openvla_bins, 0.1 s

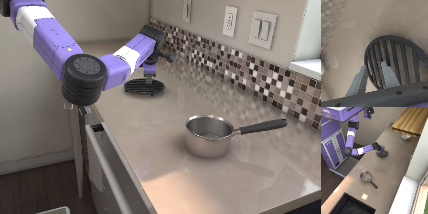R -50 -126 1201, -7 41 91, 2 91 -41, 34. Camera 452, 4 -90 -43

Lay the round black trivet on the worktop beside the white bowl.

128 130 129 128 128 128 79
